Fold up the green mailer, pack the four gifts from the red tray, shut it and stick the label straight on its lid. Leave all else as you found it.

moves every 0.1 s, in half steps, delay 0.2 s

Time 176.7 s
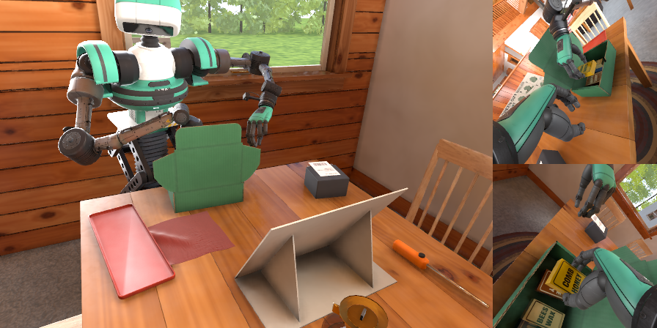C525 R478628501503600492594500534053t515512624i524580626m506580625r490543556l478542551e374604488 L513614537506597476550518585031t515476625i523430625m507430625r490460566l479461560e516560649

R499538502
R500520500
hold
hold
Rt499512499
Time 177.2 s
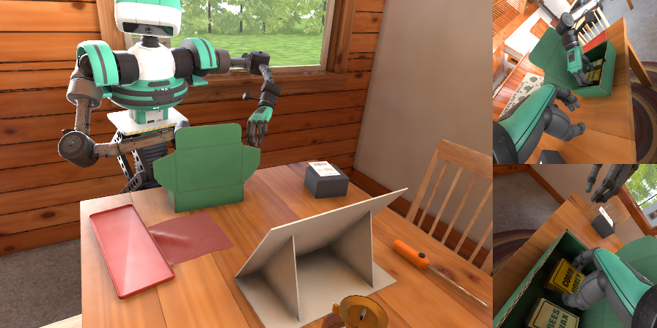C525 R478638501503600492594500534053t516512625i524580625m506580625r490543556l478542551e372606490 L513614537506597476550518585031t515476625i523430625m507430625r490460566l479461560e516560649

Rt499509499i500495499m500496499
Rt500503500i500498500m500499500
Rt500499500i500501500m500501500
Rt500499500i500502500m500501500
Rt500498500i500502500m500502500
Rt500498500i500502500m500502500
Rt500495500i500506500m500506500r500499501l500499501
Rt500490500i500511500m500511500r500499502l500500503
Rt499490500i500512500m500512500r500498506l500499504
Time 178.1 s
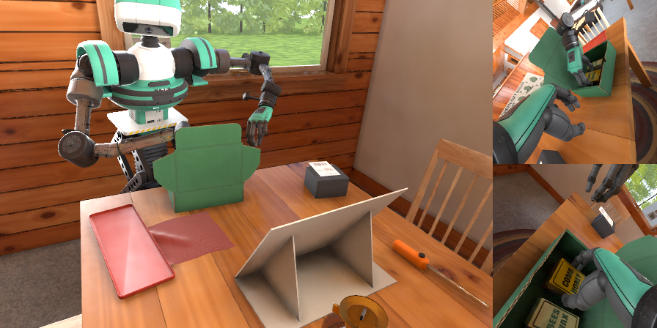C525 R478638501503600492594500534059t516508625i524583625m506583625r490543556l478542551e372606490 L513614537506597476550518585031t515476625i523430625m507430625r490460566l479461560e516560649

Rr500499504l501498506
Rr500497504
Rr500498503l500499502
Rr500499503l500500502
hold
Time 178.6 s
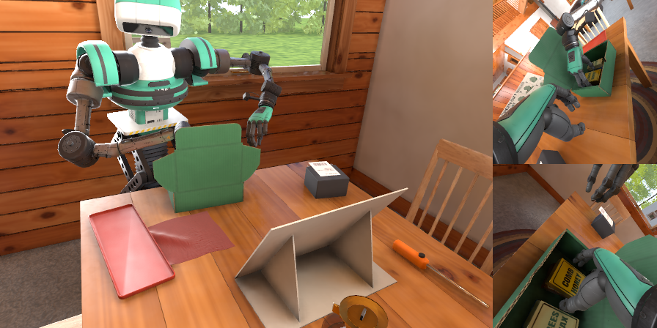C525 R478638501503600492594500534083t515498625i524596625m507595625r490539562l478540557e372606490 L513614537506597476550518585031t515476625i523430625m507430625r490460566l479461560e516560649

R500496500
R499466502r500501501
R497432503r500501501l501499501
R487420501502500501500r500501501
R474430497504502501500
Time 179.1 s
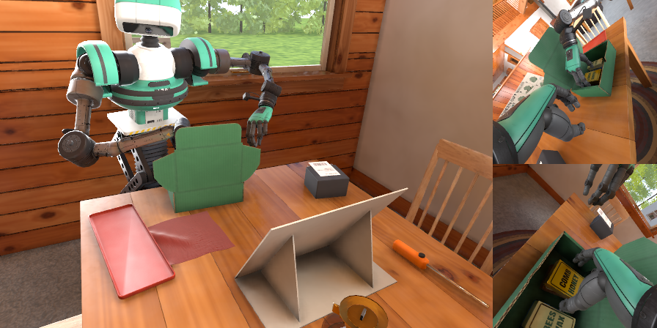C525 R478631501503600492594500534083t515498625i524596625m507596625r490540565l478539559e373604488 L513614537506597476550518585031t515476625i523430625m507430625r490460566l479461560e516560649

R450450486508506501500r500500501
R427472477514510503500
R409490470518512503500
R397498466520512503500
R394502465520512503500
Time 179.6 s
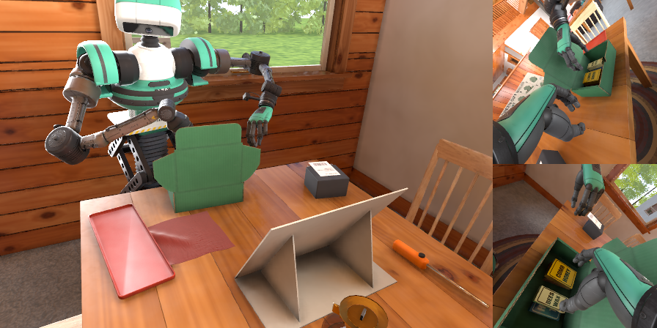C525 R463619497502600501596498528083t515498625i524596625m507596625r490540566l479539560e361601485 L513614537506597476550518585031t515476625i523430625m507430625r490460566l479461560e516560649

R394502465520512503500
R398504464518516504500
R403508464516520504500
R411514463514524503500
R420518462512528502500e409404521
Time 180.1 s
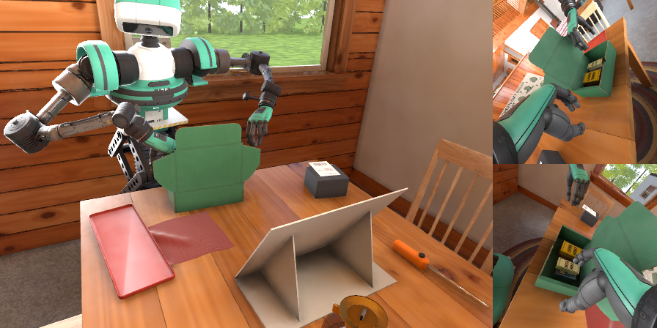C525 R436619488502599517599496514083t515498625i524596625m507596625r490540566l479539560e331590489 L513614537506597476550518585031t515476625i523430625m507430625r490460566l479461560e516560649

R439520464506528502500e430402517
R455518471502528501500e453430519
R466520472502528501500e465486532
R461528466499536502500e466530551
R454532457496548500500e468550569
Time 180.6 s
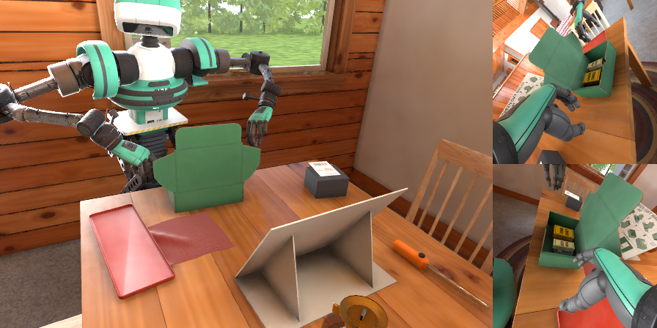C525 R421623479506598521599497488083t515498625i524596625m507596625r490540566l479539560e314573495 L513614537506597476550518585031t515476625i523430625m507430625r490460566l479461560e516560649

R451536454493556502500
R454538453491558501500
R455540455490558503500
R455538460490556503500
R471524474493536502500
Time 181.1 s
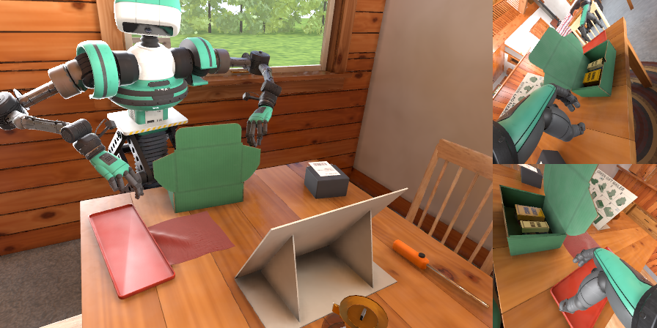C525 R409632468513599511582496444083t515498625i524596625m507596625r490540566l479539560e307585514 L513614537506597476550518585031t515476625i523430625m507430625r490460566l479461560e516560649

hold
hold
R500502500500500500500
R500502500
R499508502
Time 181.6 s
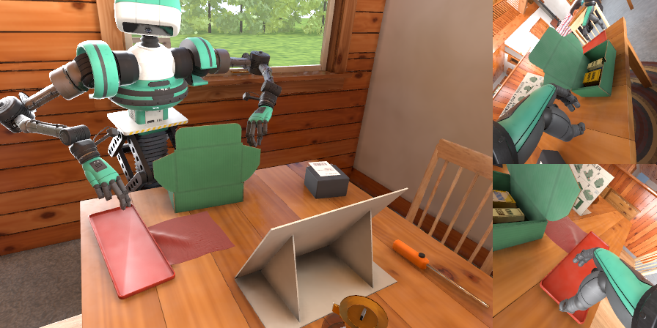C525 R405635464513599507572495431083t515498625i524596625m507596625r490540566l479539560e307589519 L513614537506597476550518585031t515476625i523430625m507430625r490460566l479461560e516560649

R498530506
R496554511
R497556509
R498542506
R500522500
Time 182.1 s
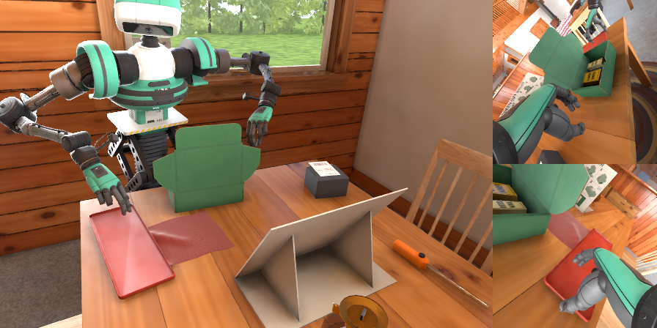C525 R404643466513599507572495431083t515498625i524596625m507596625r490540566l479539560e307591522 L513614537506597476550518585031t515476625i523430625m507430625r490460566l479461560e516560649

hold
hold
hold
R503502493
R509502482
R518504468499502502500
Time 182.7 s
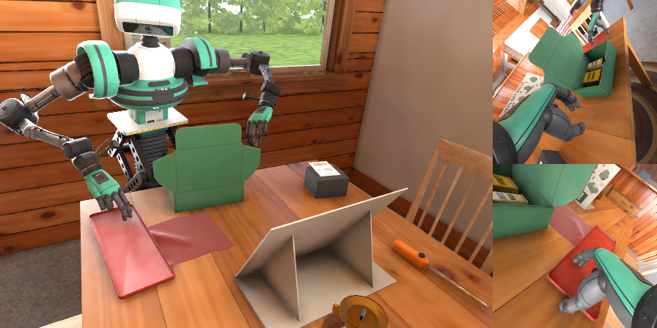C525 R404646465513599507572495431083t515498625i524596625m507596625r490540566l479539560e308591521 L513614537506597476550518585031t515476625i523430625m507430625r490460566l479461560e516560649

R527502457497504501500
R536502439497504501500
R542502426497504503500
R545500419497504503500t500502500
R545500419495504502500
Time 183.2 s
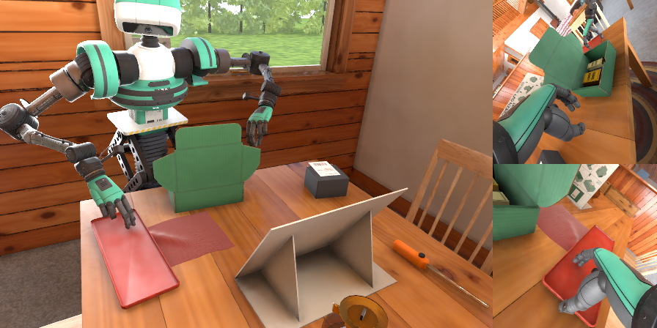C525 R412646453512599505571495430084t515496624i524596625m507596625r490540566l479539560e315594508 L513614537506597476550518585031t515476625i523430625m507430625r490460566l479461560e516560649

R545500419496504500500t500502500
R547500419496506500500
R546500421496506500500t500502500
R546498421494504500500
R546496421491504497500
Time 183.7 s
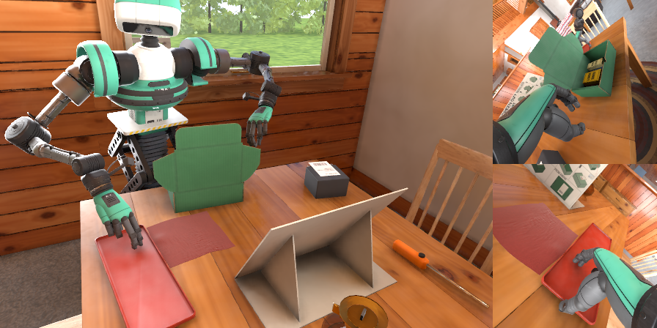C525 R424646432510599502568495427084t515497624i524596625m507596625r490540566l479539560e333600496 L513614537506597476550518585031t515476625i523430625m507430625r490460566l479461560e516560649

R546496421487504495500
R544496422486504493500t499502501
R543494424484504492500
R545494425484506492500
R546496428484506492500
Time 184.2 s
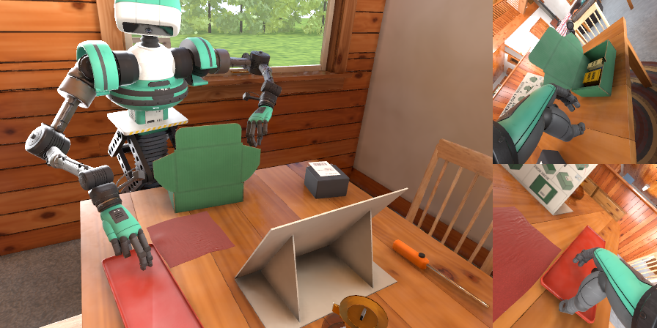C525 R437645411514599493566485426084t515497624i524596625m507596625r490540566l479539560e351603489 L513614537506597476550518585031t515476625i523430625m507430625r490460566l479461560e516560649

R550494429483506489500
R551494432483504489500t500502500
R555494433481504489500
R554496435481506489500
R547496447484506492500
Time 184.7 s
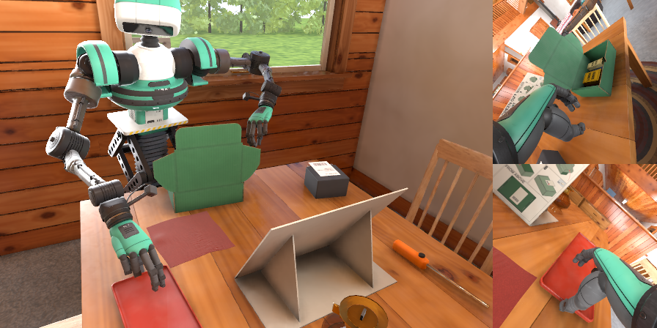C525 R450643393521595478561469427083t515498625i524596625m507596625r490540566l479539560e370600484 L513614537506597476550518585031t515476625i523430625m507430625r490460566l479461560e516560649

R539498459486504493500
R528498470489502494500
R518496481493502495500
R505472498
R493448514t500501500
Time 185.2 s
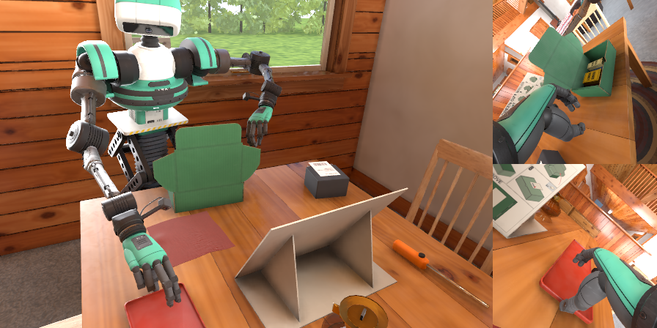C525 R460642383526591468557459429082t515498624i524596625m507596625r490540566l479539560e385593482 L513614537506597476550518585031t515476625i523430625m507430625r490460566l479461560e516560649

R479438528501496503500t500499500
R469442544504490506500
R459450559507484509500
R450458571509480510500
R445462578510476512500
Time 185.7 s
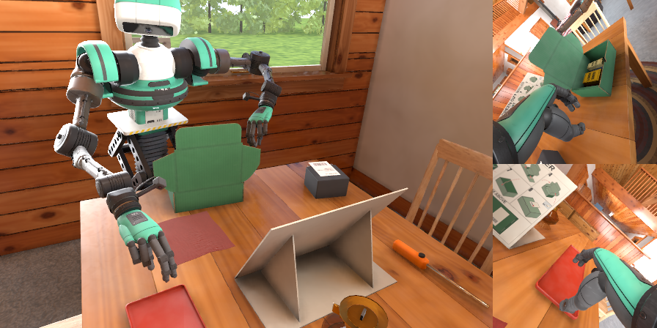C525 R454627391525592471562461432083t515498625i524596625m507596625r490540566l479539560e370598483 L513614537506597476550518585031t515476625i523430625m507430625r490460566l479461560e516560649

R443462579510476512500
R443462579512476513500
R445462580512476513500
R445460578512476513500
R443462579512474513500e428458503
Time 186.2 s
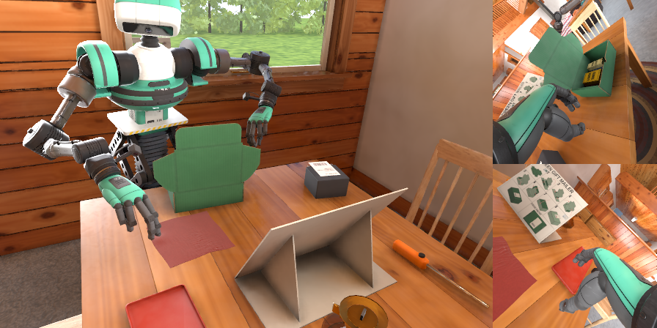C525 R440616411520596482578473443083t515498625i524596625m507596625r490540566l479539560e347595485 L513614537506597476550518585031t515476625i523430625m507430625r490460566l479461560e516560649

R443462579512474513500e430452504
R447464574512478513500
R467478548508486507500
R487492519
R497502501504498501500
